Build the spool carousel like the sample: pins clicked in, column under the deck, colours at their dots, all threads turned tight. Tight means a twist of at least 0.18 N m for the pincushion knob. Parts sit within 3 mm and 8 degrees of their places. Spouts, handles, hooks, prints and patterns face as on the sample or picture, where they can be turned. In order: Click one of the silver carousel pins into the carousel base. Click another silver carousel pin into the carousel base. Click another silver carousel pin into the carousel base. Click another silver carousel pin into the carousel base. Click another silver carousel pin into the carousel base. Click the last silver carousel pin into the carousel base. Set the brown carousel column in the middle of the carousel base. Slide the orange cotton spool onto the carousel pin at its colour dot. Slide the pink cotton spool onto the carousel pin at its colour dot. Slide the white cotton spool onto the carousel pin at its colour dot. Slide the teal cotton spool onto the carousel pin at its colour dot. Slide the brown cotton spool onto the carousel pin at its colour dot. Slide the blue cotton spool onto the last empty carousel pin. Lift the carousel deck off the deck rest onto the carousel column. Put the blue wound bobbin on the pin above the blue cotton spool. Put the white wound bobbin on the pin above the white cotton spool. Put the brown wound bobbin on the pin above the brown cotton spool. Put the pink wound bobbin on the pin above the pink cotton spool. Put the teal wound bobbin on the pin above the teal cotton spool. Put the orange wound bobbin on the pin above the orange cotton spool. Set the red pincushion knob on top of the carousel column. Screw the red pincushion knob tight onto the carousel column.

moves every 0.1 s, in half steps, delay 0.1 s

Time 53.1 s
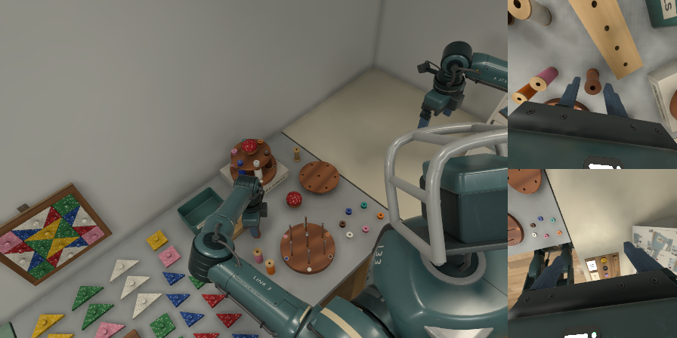C550 R601699440500600500577500563110e666663407 L470762405501600500510500599044e456675338

L500512500
L500504500
hold
L500500500500500502478
hold
L500500500500500500500
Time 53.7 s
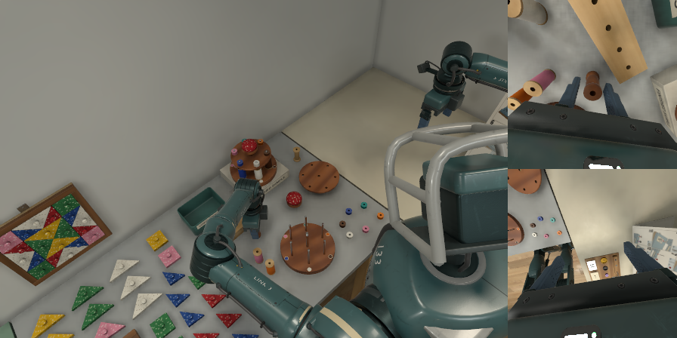C550 R601699440500600500577500563110e666663407 L470764405500600500510500600041e456677339

hold
hold
hold
L500500500500500500493
L500500500500500500504
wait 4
L500480500e500484500
L500454500e499464494
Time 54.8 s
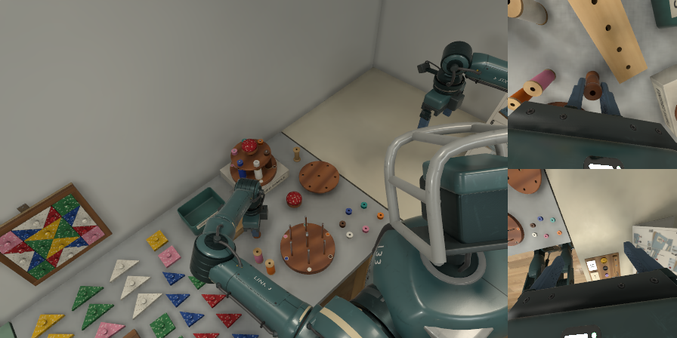C550 R601699440500600500577500563110e666663407 L470764405500600500510500600027e456677339

L502424500
L508406498
L523398492
L541406483498500500500
L564426475
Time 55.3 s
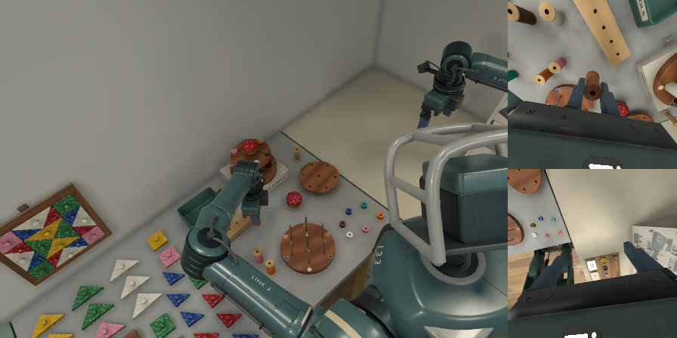C550 R601699440500600500577500563110e666663407 L473742404500600500510500599027e455664336

L583448469
L596474463e515462500
L598492463e518470508
L598502463500500498500e520478513
L594508464
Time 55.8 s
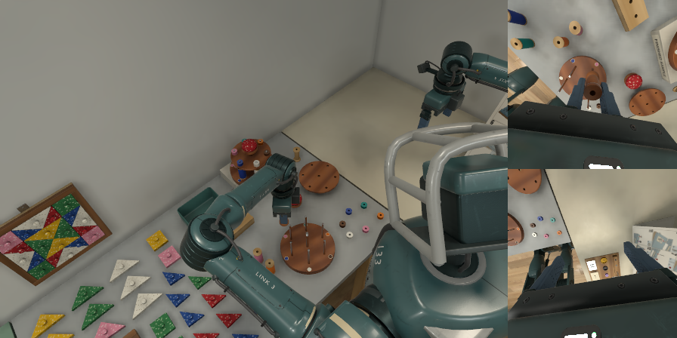C550 R602699440500600500577500563110e666663407 L496733395499600500510500599027e458653335

L571516472
L545518482
L521512493
hold
hold
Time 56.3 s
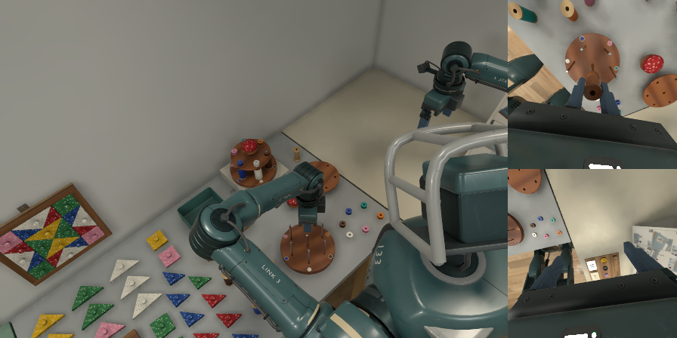C550 R601699440500600500577500563110e666663407 L510736389500600499510501600027e462652339

hold
L500510500
L500520500
L500526500
L500530500
L500546500
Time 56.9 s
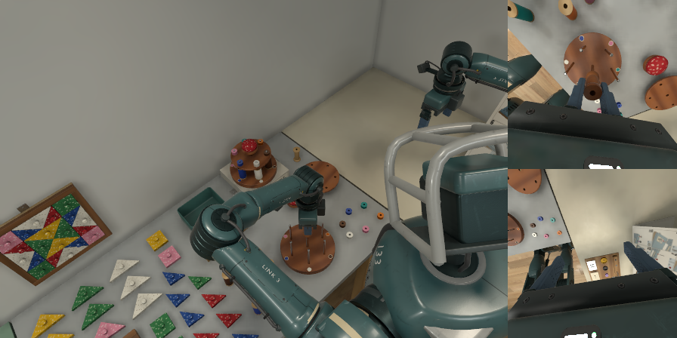C550 R601699440500600500577500563110e666663407 L510740389500600499510501600027e462654340

L500562500
L500574498e507534521
L500570500
L500552500
L500532500
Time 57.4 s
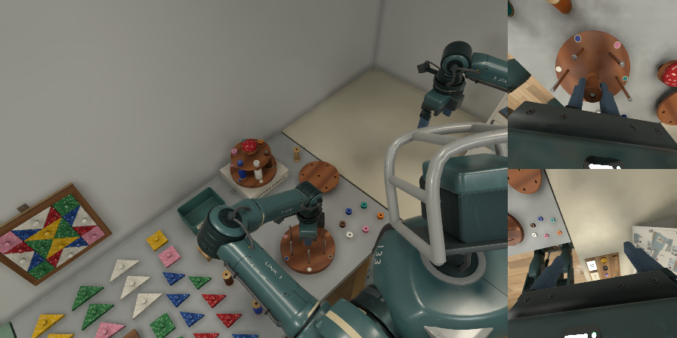C550 R601699440500600500577500563110e666663407 L510755389500600499510501600026e464662344

L500516500
hold
hold
hold
L500498500500500500519
hold
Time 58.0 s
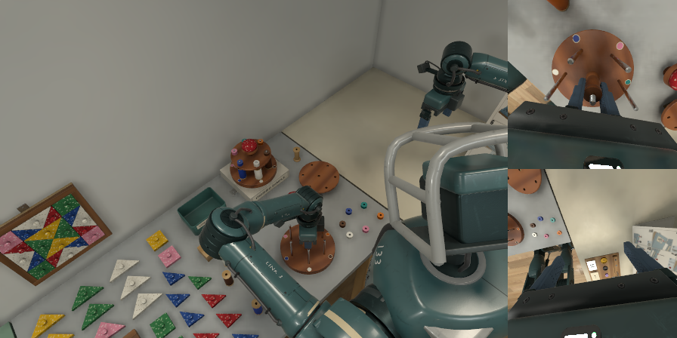C550 R601699440500600500577500563110e666663407 L509760389500600499510501600026e464665346

hold
hold
hold
hold
L500488500
L500466500
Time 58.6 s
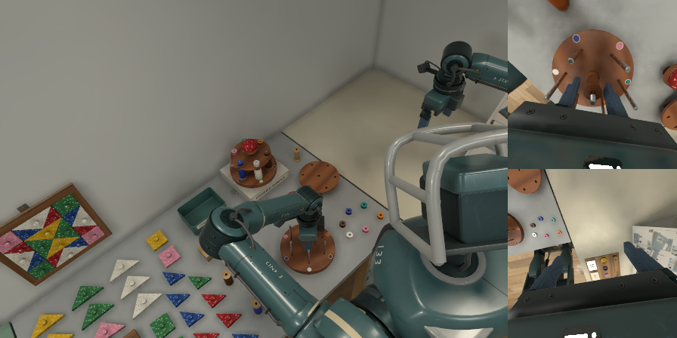C550 R601699440500600500577500563110e666663407 L509759389500600499510501600045e464665345

L498438499
L495412497502502500500
L473416484500508500500
L437448462500516500500
L411482448500522500500e443486415
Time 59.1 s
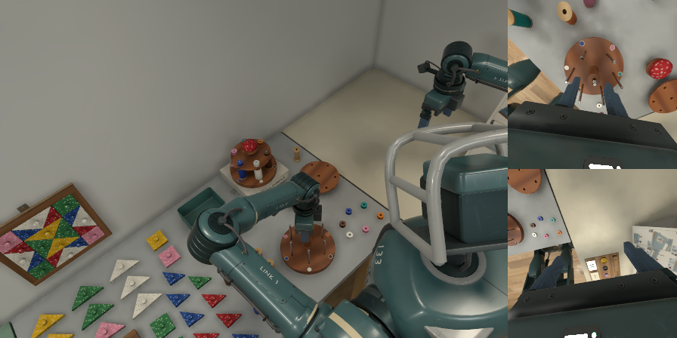C550 R602699440500600500577500563110e666663407 L506742387500600500514500599045e461655339

L401502443500526500500e447498412
L408522447498524500500
L423550456498520500500
L447564468498514500500
L473558482500508500500
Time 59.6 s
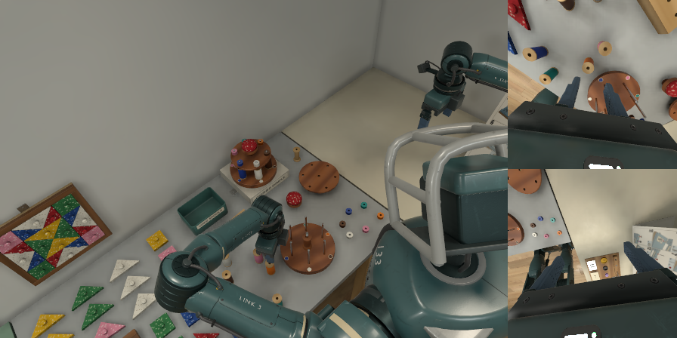C550 R601699440500600500577500563110e666663407 L482747374500600500534500594045e447657318

L490540494
hold
L500504500
hold
hold
L500512502
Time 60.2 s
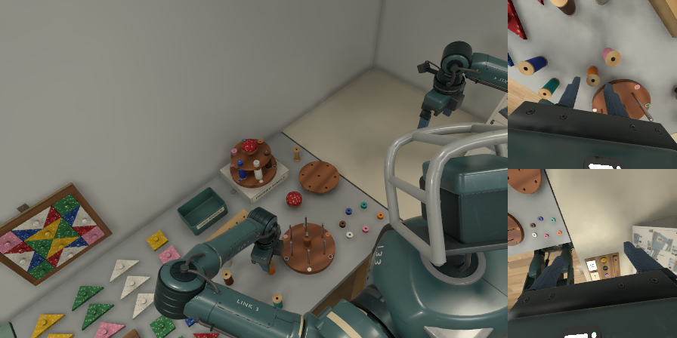C550 R601699440500600500577500563110e666663407 L480754372500600501536499593045e445662317

L500524502499500502500
L500536500
L502540500e496538507
L502534500e494536501
L500524500
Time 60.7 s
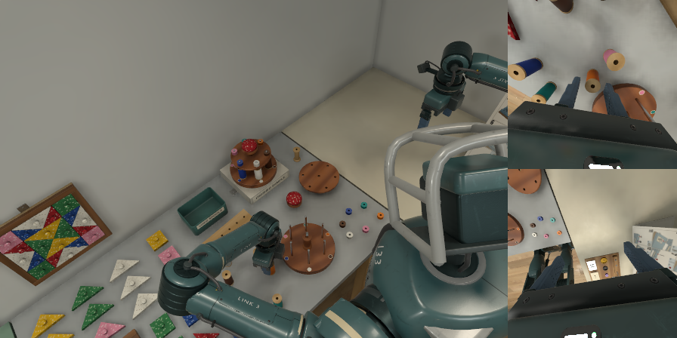C550 R602699440500600500577500563110e666663407 L480761373499600500536501593045e445667319

hold
L500504500
hold
L500500500500500500476
hold
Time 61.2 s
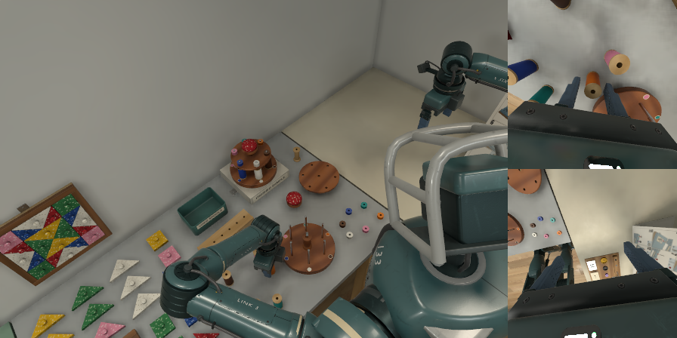C550 R601699440500600500577500563110e666663407 L480764373499600500536500593045e445670320

hold
hold
hold
hold
L500500500500500500495
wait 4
L500478500
L500452500
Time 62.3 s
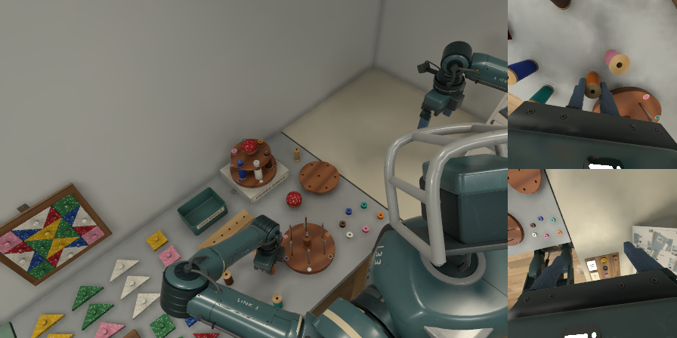C550 R601699440500600500577500563110e666663407 L480764373499600500536500593025e445670320

L501422504
L508404506
L520398515
L539406525
L561426538500498498500e532458544
